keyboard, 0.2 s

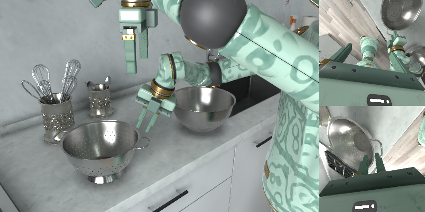R -52 446 848, -40 91 8, 90 41 -14, 20. L -51 200 703, 0 100 0, 17 0 99, 110. Camera 633, 0 41 91, 100 1 0

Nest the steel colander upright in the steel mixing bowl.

R> a3 f13 w3
